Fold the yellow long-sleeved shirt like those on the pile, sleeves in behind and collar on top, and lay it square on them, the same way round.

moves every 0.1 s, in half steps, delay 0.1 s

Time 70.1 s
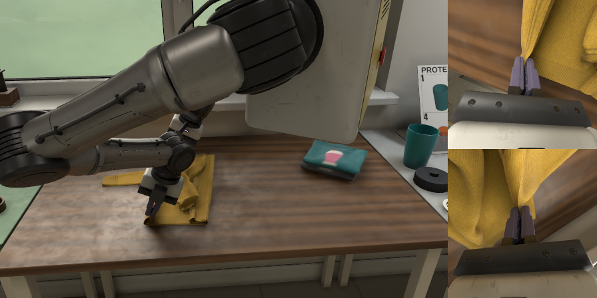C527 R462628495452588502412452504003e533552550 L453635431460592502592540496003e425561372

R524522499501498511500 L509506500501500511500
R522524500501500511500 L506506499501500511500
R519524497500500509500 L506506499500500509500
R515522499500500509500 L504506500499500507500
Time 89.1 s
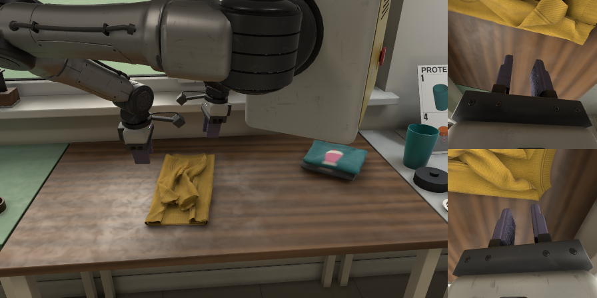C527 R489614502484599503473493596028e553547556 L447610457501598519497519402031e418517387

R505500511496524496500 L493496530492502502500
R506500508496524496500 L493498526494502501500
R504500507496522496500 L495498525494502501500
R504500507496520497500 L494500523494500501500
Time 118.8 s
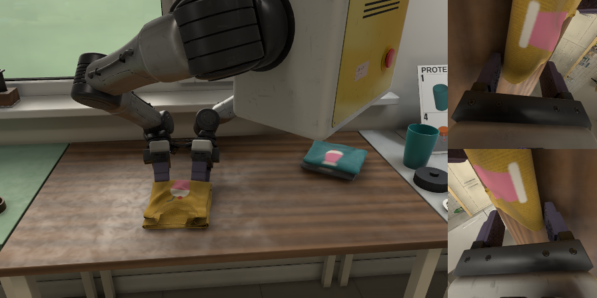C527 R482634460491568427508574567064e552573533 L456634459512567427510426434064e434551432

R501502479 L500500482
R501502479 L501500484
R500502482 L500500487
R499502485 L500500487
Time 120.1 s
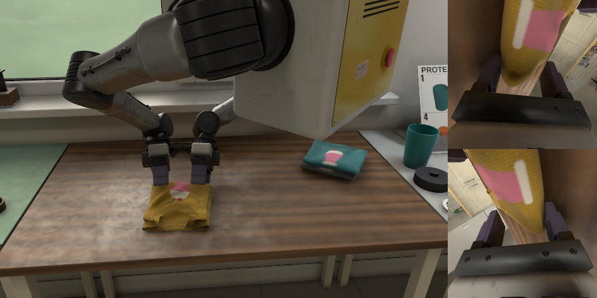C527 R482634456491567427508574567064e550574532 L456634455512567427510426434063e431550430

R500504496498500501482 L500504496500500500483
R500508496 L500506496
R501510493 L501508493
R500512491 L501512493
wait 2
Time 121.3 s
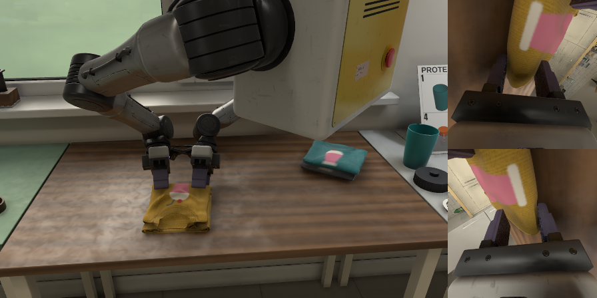C527 R482635455491567426508574566046e550575531 L456635455512567427510426434046e431551429

hold
L498500501
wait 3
R500504500500500500484 L502502499500500500490
R499506498 L501506497500500500490
R500508496 L500508496500500500490
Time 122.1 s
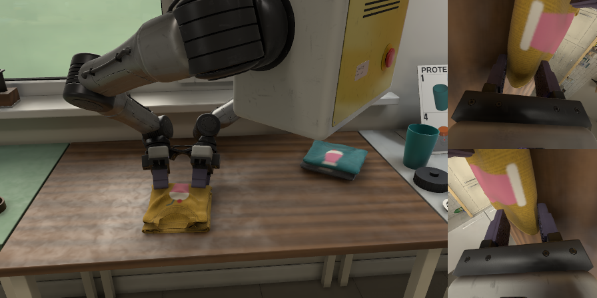C527 R482635455491567426508574566045e550575531 L456635455512567427511426434046e432551429

R501510493 L501510493
hold
L502506495498500501490
hold
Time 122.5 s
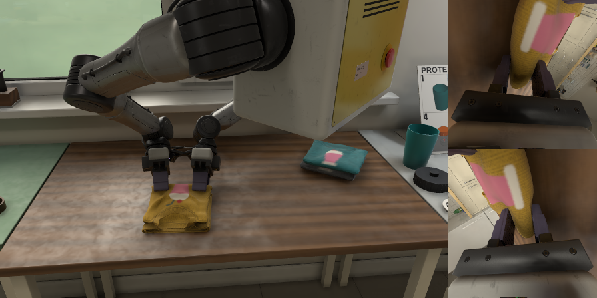C527 R482637455491567426508574566030e550576530 L456637454511567427511426434030e432552429

hold
hold
hold
R499502498500500500490 L500502500500500500490
R499504498500500500490 L499504498500500500490
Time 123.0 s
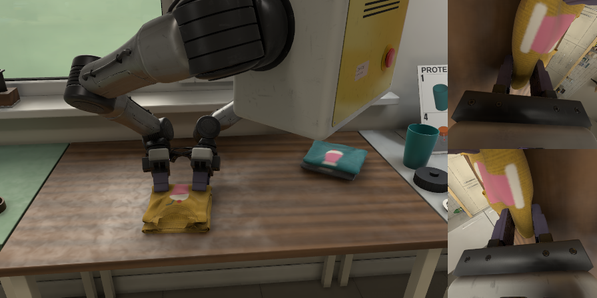C527 R482637454491567426508574566030e550576530 L456637454511567427511426434026e432552429

R501506497500500500490 L500504496500500500490
R500506496 L500504496500500500490
R500504496500500500490 L501504497500500500490
R500502500500500500490
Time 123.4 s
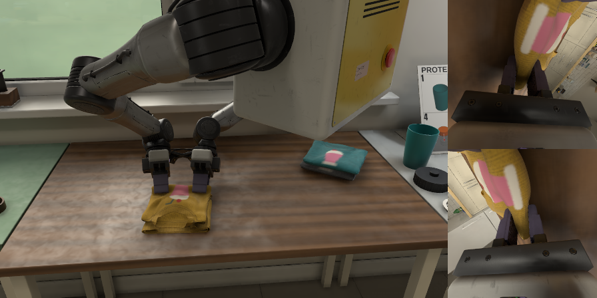C527 R482638454491567426508574566013e550576530 L456637453511567427511426434019e432553429

R500500500500500500493 L500502500500500500491
R500500500500500500494 L499500498500500500493
L499500498500500500493
L499502498500500500493
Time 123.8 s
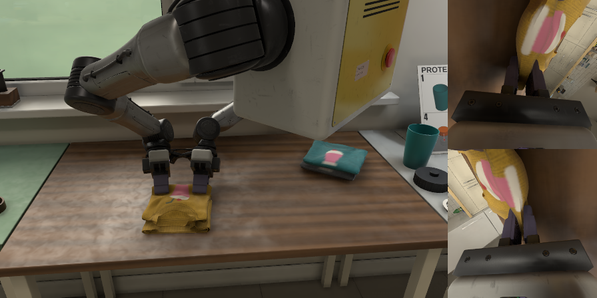C527 R482638454491567426508574566008e550576530 L456637453511567427511426434015e432553429

L500502500
L500502500500500500493
L499500498500500500493
L499500498500500500494
hold
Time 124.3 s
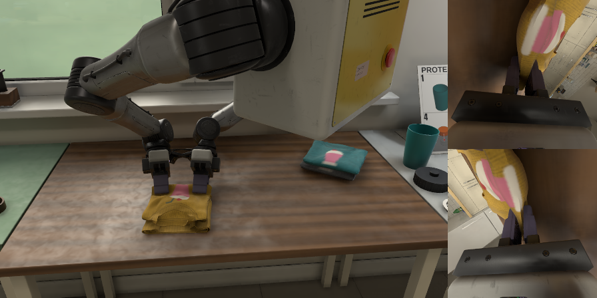C527 R482638454491567426508574566008e550576530 L456637453512567426510425434013e432553429

L500502500
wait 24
R502492499 L499492498
R501482497502500499500 L499482498503500501500
R499474498 L499476498
R498472496502500499500 L499472498
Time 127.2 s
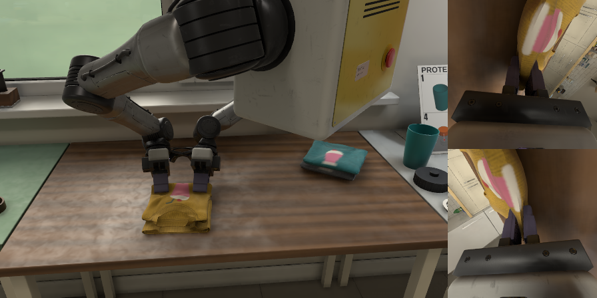C527 R482635454491567427508574567008e550575531 L456635453511568427511426433013e430551428

R500470496 L500468496502500499500e483472497
R502468495502500499500 L500468496
R499464494503500501500 L499466494503500501500
R499464494503500501500 L501462493
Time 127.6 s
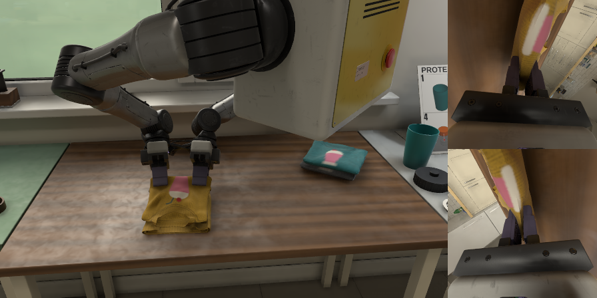C527 R482629453491568427508573568008e549572532 L456630452511568428510427432013e427546427

R501464493504500500500e488476513 L500460491504500500500
R500462491506500499500 L500462491506498499500
R500460487506500499500 L499462489506498499500
R501460484506500499500 L499460485506500499500
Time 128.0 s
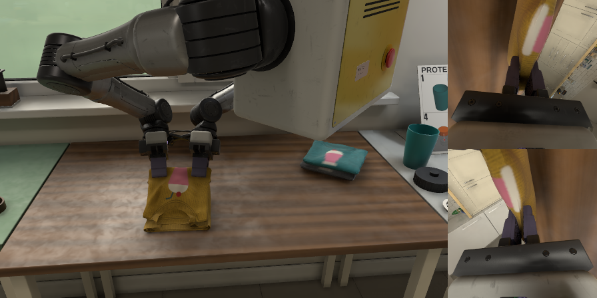C527 R482621451491571430508570571008e546567535 L456621450512571431511430429013e421538423

R500460482507500501500 L500460482507500501500e477460480
R500460482509500500500 L500460482507500501500
R500460482509500500500 L500460482506500499500
R500460482507500501500 L501460484508500498500
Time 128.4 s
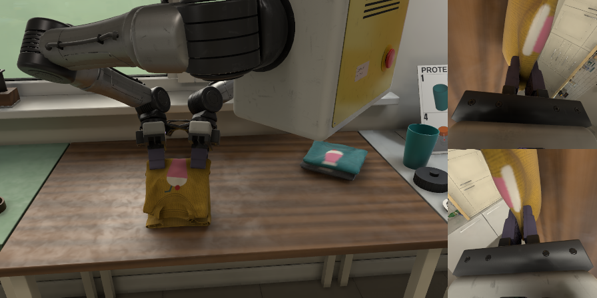C527 R482612447491575435508566575008e542563536 L457612447511575435511434426013e417531418

R500462487506500499500 L500462487509500500500
R501462488506500499500 L499462489507500501500
R500462491509498500500 L498462492507500501500
R499464494509498500500 L499464494509500500500
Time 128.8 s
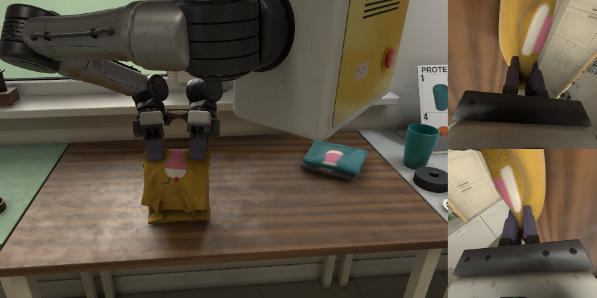C527 R483604445491578439508562578008e537559536 L457604444511579439511438422013e413524413

R499466494509500500500e477472503 L500466496509500500500
R500468496509500500500 L500468496506500499500
R501468497506500499500 L501470497506500499500
R501472497506500499500e490490503 L499472498506500499500e494474487
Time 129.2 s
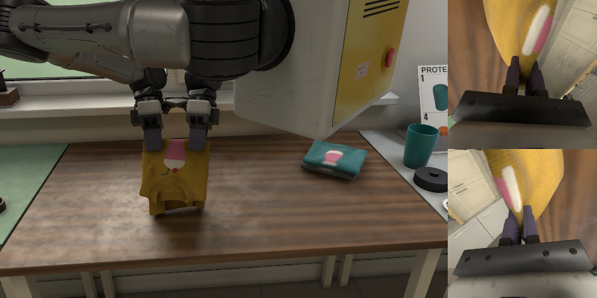C527 R482597444491582443508557582008e534555537 L457597443511582444511443419013e411520410

R501474497506500499500e483480502 L499474498507500501500
R500478500506500499500 L500478500
R498486501 L500486500503500501500
L500496500502500499500
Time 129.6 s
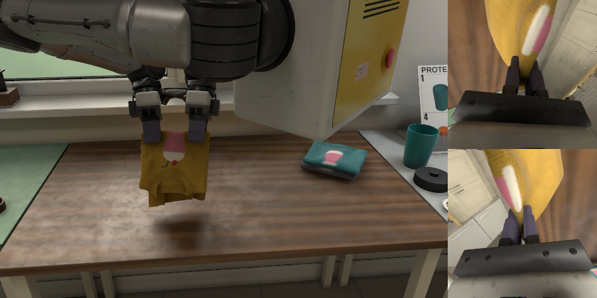C527 R482592443491585447508553584008e530550537 L457592443511584447511446416013e410515407

hold
L500500500
hold
hold
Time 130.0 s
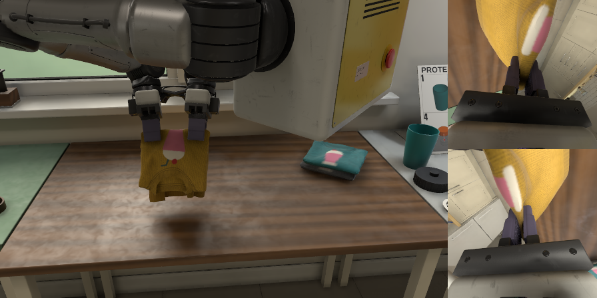C527 R482591443491585447508553584008e530550537 L457591443511584448511447416013e410515407

R500500500501500502500
hold
hold
hold
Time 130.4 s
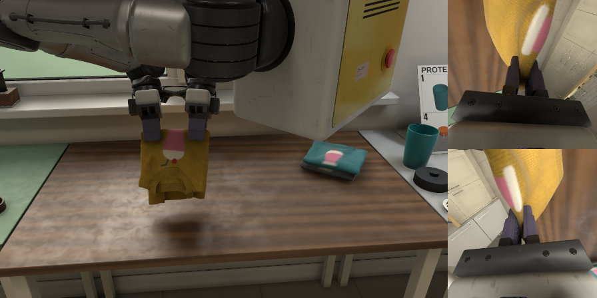C527 R482591443491585448508553584008e530551537 L457591443511584448511447416013e410515407

hold
hold
hold
hold
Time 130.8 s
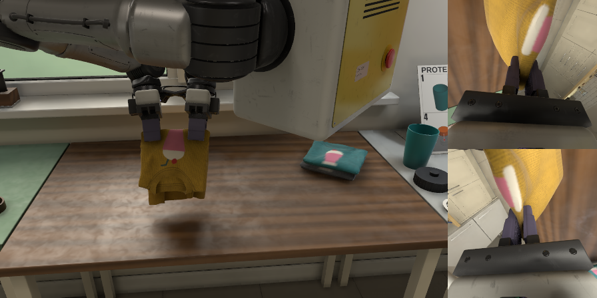C527 R482591443490585448508553584008e530551537 L457591443511584448511447416013e410515407

hold
hold
hold
hold
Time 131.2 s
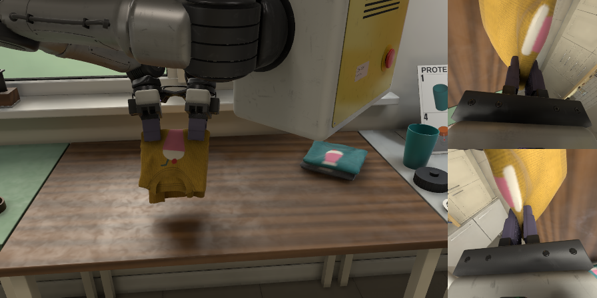C527 R482591443490585448508553584008e530551537 L457591443511584448511447416013e410515407

hold
hold
hold
hold
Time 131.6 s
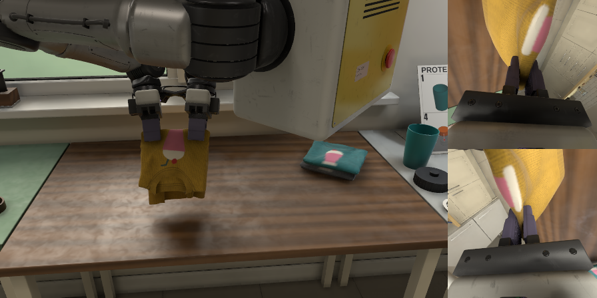C527 R482591443490585448508553584008e530551537 L457591443511584448511447416013e410515407

hold
hold
hold
hold
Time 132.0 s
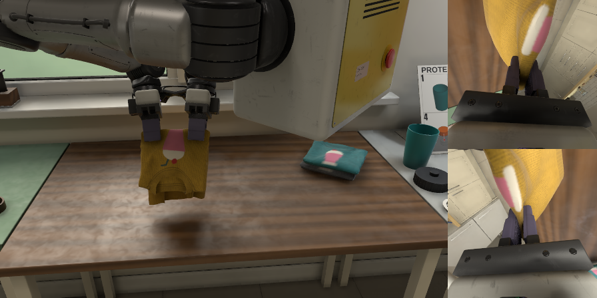C527 R482591443490585448508553584008e530551537 L457591443511584448511447416013e410515407

hold
hold
hold
hold
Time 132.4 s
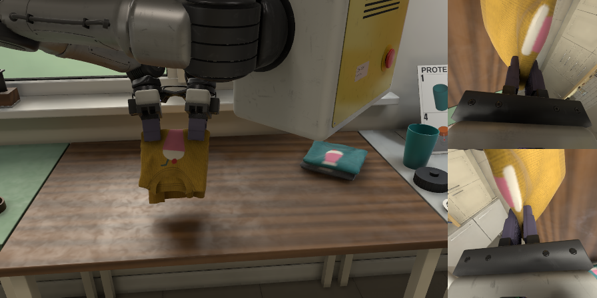C527 R482591443490585448508553584008e530551537 L457591443511584448511447416013e410515407

hold
hold
hold
hold
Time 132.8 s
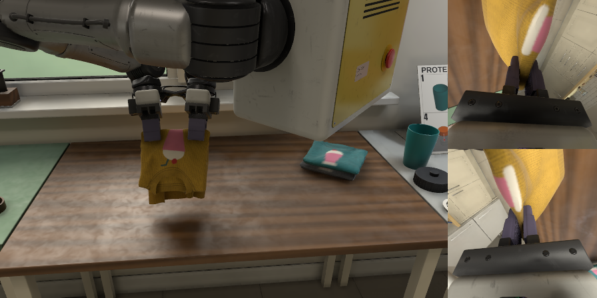C527 R482591443490585448508553584008e530551537 L457591443511584448511447416013e410515407

hold
hold
hold
hold
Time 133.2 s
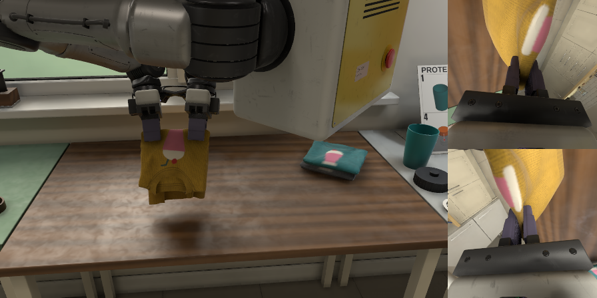C527 R482591443490585448508553584008e530551537 L457591443511584448511447416013e410515407

hold
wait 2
B497497503
B492491508
B485485514
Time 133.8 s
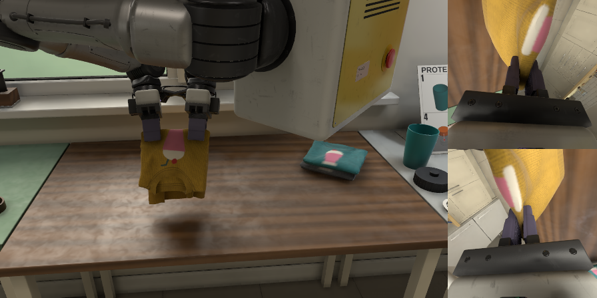C527 R483591443491585447507553584008e531551537 L458591442512584448512447416013e412515406

B478479519
B472473525
B466469530
B461465534
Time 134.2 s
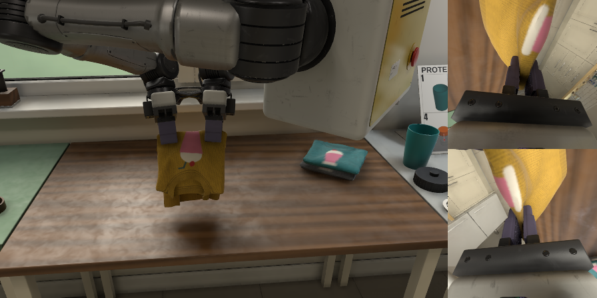C527 R497591440495585447501553585008e537550537 L471591437515585449518447417013e428515397

B456462538
B450460541
B446459543
B443459545
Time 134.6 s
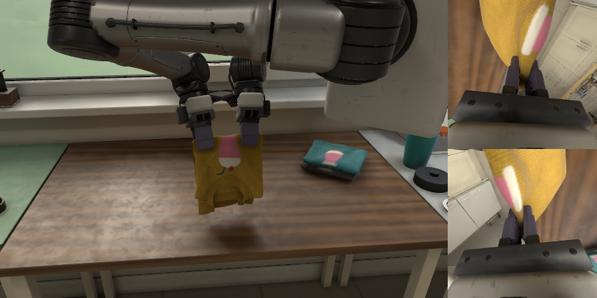C527 R517591435500585447492553584008e546550536 L492591430520585451526447419013e449515388

B441461545
R500500500 B439463546
B439465545
B440468544
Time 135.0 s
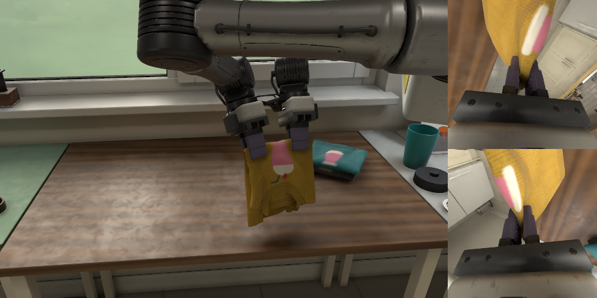C527 R549591427508585447480553582008e563551531 L524591418528585454538447424013e492515369

B442472541
B445476538
B450480535
B456483531
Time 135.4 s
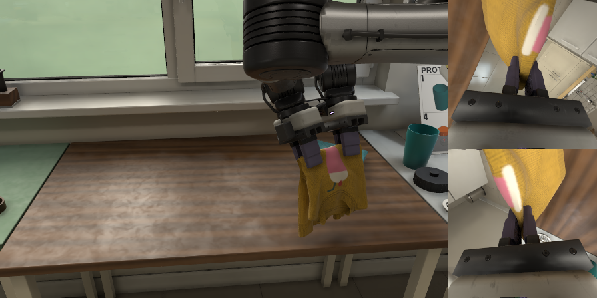C527 R574592421514585449471553579008e576551526 L551591409533585458546447429013e524515357

B463487526
B470491521
B478493516
B486495510
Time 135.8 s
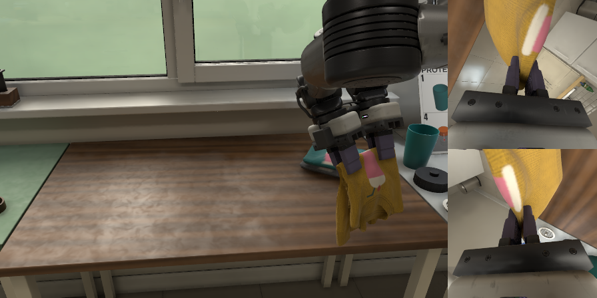C527 R587592418517585450466553577008e582551523 L564591405535585460550447432013e539515351

hold
hold
hold
hold
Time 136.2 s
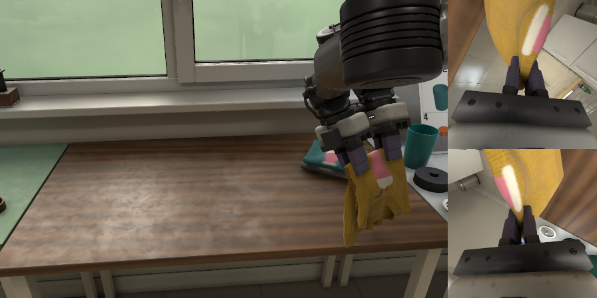C527 R588591417518585450465553577008e583551522 L566591404536585460551447432013e544515350

L503500501500498500500
hold
hold
hold
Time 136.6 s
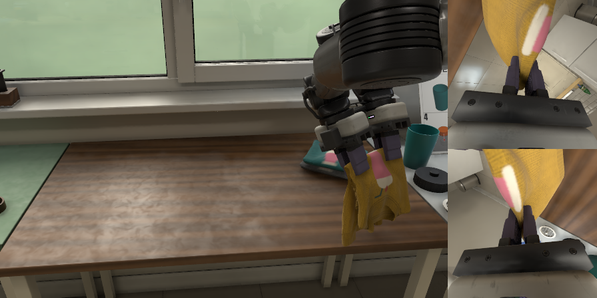C527 R589591418518585450465553577008e583551522 L567591404536585460551447433013e544515350

hold
hold
hold
hold
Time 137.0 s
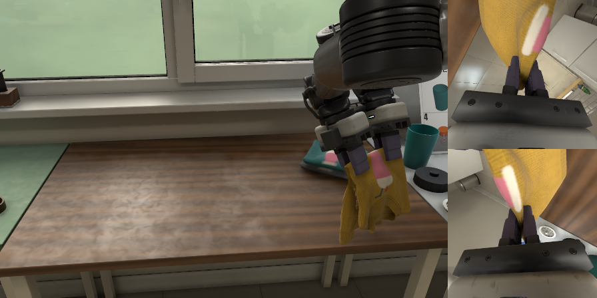C527 R589591418518585450465553577008e584551522 L567591404536585460551447433013e544515350

hold
hold
hold
hold
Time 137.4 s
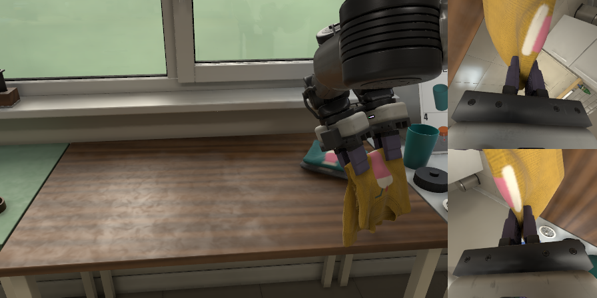C527 R589591418518585450465553577008e584551522 L567591404536585460551447433013e544515350

hold
hold
hold
hold
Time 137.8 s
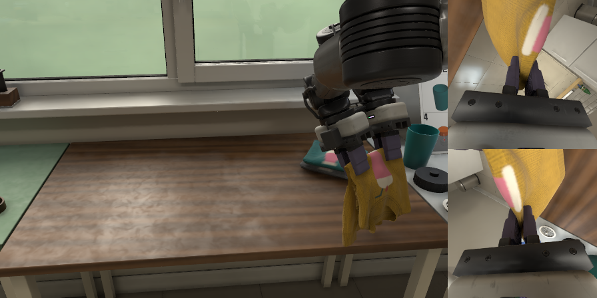C527 R589591418518585450465553577008e584551522 L567591404536585460551447433013e544515350

hold
hold
hold
hold
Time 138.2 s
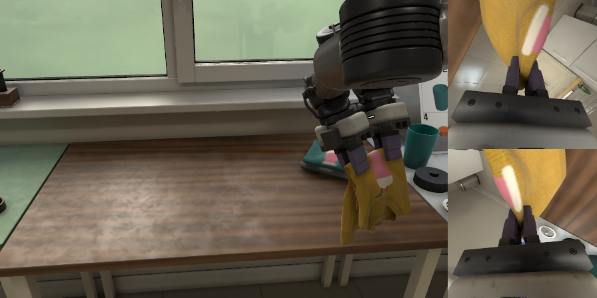C527 R589591418518585450465553577008e584551522 L567591404536585460551447433013e544515350

hold
hold
hold
hold
hold
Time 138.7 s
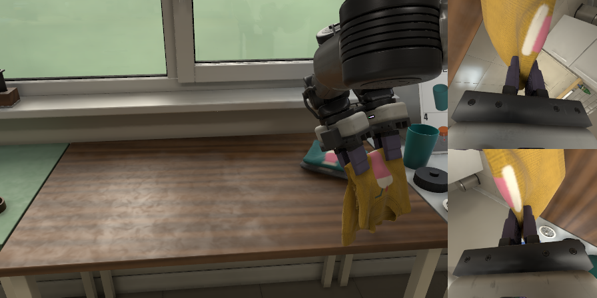C527 R589591418518585450465553577008e584551522 L567591404536585460551447433013e544515350

hold
R500498513500494500500 L502498508500494500500
R501494524500486500500 L505496515500486500500
R501494533500484500500 L508494521500484500500
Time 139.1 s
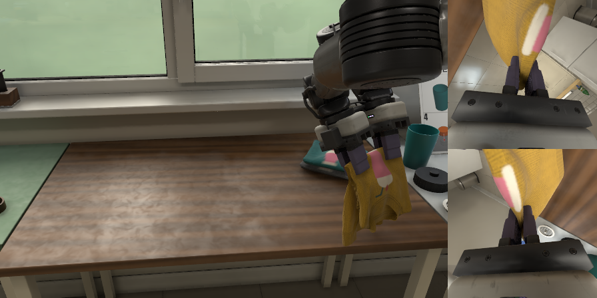C527 R589591420520585451461553575008e584549524 L567591406538584462554447435013e544516350

R501494533500484500500 L509494522500484500500
R500494536500484500500 L509494522500482500500
R500492536500482500500 L508494525498482501500
R501492538500482500500 L508492525499482503500
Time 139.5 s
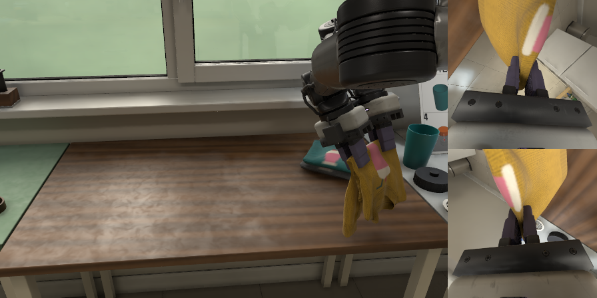C527 R589590427525585453454553571008e586547529 L569590410542584466561447441013e544516351

R499494538500480500500 L511492526501480502500
R498494541500480500500 L513492527500480500500
R498492541500480500500 L512494528500480500500
R500492545502478499500 L513492531500478500500e499494512
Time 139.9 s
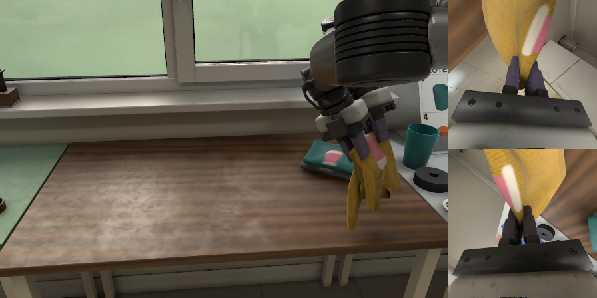C527 R589588435531584457444553564008e589544534 L571588416545585472568447450013e544517354

R499492543502478499500 L513492531500476500500
R497492544500478500500 L514492533500476500500
R498492546500476500500 L514492533500476500500
R499492547500476500500 L515490535500476500500
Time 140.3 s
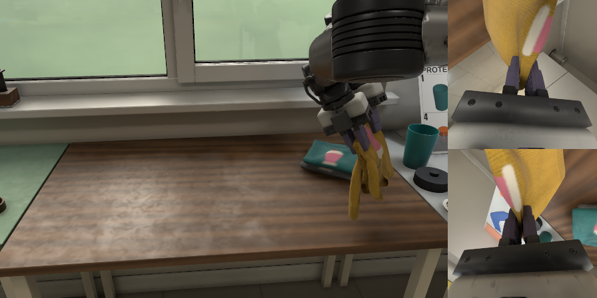C527 R588587444538584462435553554008e592541539 L574587423549585480576447462013e543516356

R496490547500476500500 L516490537500476500500
R496490547500476500500 L517492538500476500500
R497490548500474500500 L517492538500474500500e500494518
R497492548501474502500 L517490538500474500500
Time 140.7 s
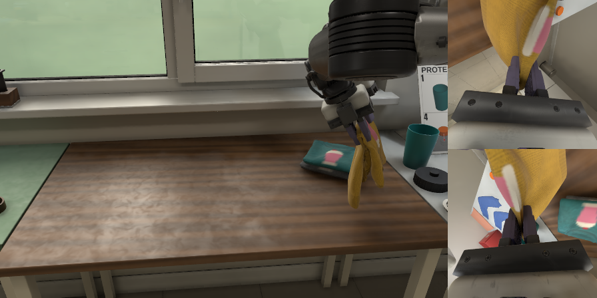C527 R588585454544584470426554541007e596538544 L578585430552585489581447476013e543517359

R496490549501474502500e510476515 L518490540500474500500
R496490549500474500500 L519490542500472500500
R496490549502474499500 L520490544500472500500
R496490547502472499500 L520488544500472500500
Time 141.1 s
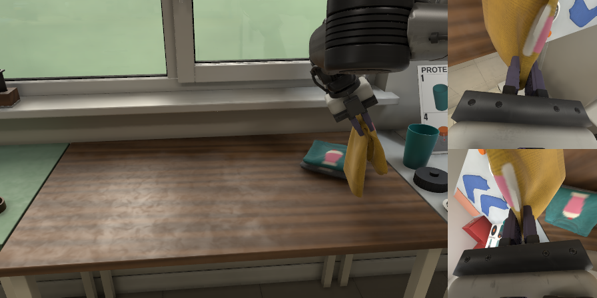C527 R587582466549585480419553525007e599534548 L582582440553585500585447494012e543516365

R496490547500472500500 L520490544500472500500e502490526
R495494547500472500500 L518494545500472500500e502488526
R496498549500472500500 L519498547500472500500e503492528
R496500547500472500500 L520500548500472500500e504494534
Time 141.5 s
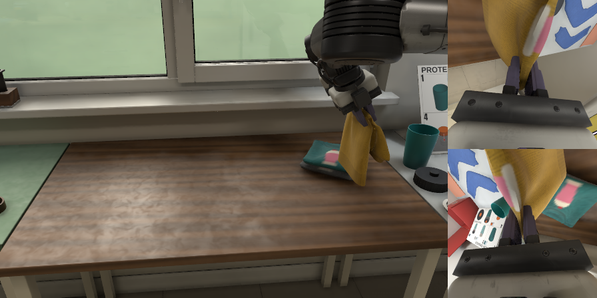C527 R586581476552585491416553508007e602532551 L586581450552585511584447511012e544514371

R496500547500474500500 L521500547500472500500e504494536
R495500547500474500500 L520498548502472499500e505488533
R496504545502472499500 L520502548502472499500
R496500542501472502500 L520500548500474500500
